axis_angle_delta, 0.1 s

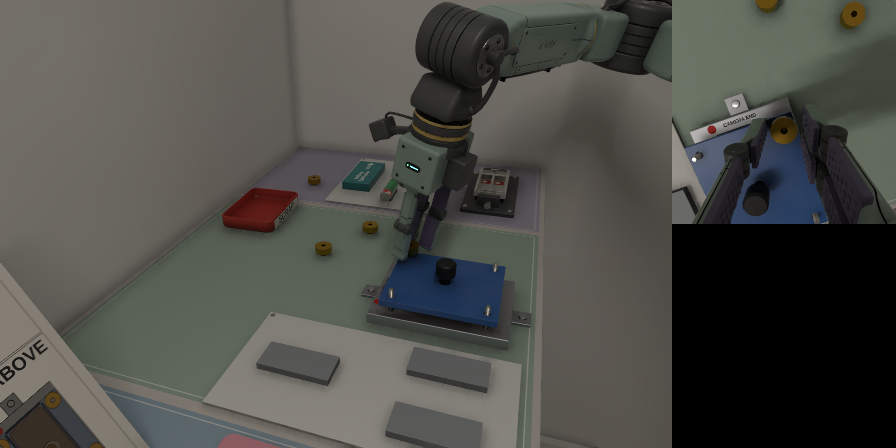R 725 -47 883, 17 -12 -98, -49 -87 2, 33. Camera 709 532 1204, 17 -87 -46, -98 -18 -3

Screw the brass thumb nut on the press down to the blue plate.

position: 0.1 -0.1 -0.3; rotation: 0.49 0.76 0.43 8.0
